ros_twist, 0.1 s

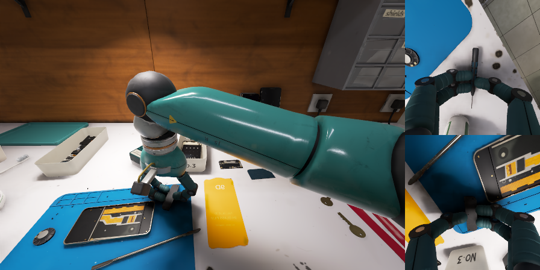R 435 72 757, 7 1 -100, 23 97 3, 12, tips 0 -17 130, 12 13 131, -12 12 131. L 298 374 756, 2 -1 -100, -76 65 -2, 2, tips 0 12 129, 12 -8 130, -12 -8 131. Base. Head -1 29. Camera 199 -1 1048, 88 -1 -48, -1 -100 0

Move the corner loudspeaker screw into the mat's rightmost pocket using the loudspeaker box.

right_twist: {linear: {x: -0.005, y: -0.026, z: 0.001}, angular: {x: 0.00, y: 0.00, z: 0.00}}
right_gripper: {position: 0.000}
right_thumb: {thumb_x: 0.000, thumb_y: 0.000, thumb_z: 0.000}
right_index: {index_x: 0.000, index_y: 0.000, index_z: 0.000}
right_middle: {middle_x: 0.000, middle_y: 0.000, middle_z: 0.000}
left_twist: {linear: {x: 0.000, y: 0.000, z: 0.000}, angular: {x: 0.00, y: 0.00, z: 0.00}}
left_gripper: {position: 0.000}
left_thumb: {thumb_x: 0.000, thumb_y: 0.000, thumb_z: 0.000}
left_index: {index_x: 0.000, index_y: 0.000, index_z: 0.000}
left_middle: {middle_x: 0.000, middle_y: 0.000, middle_z: 0.000}
cmd_vel: {linear: {x: 0.000, y: 0.000}, angular: {z: 0.00}}
head: {pan: 0.00, tilt: 0.00}
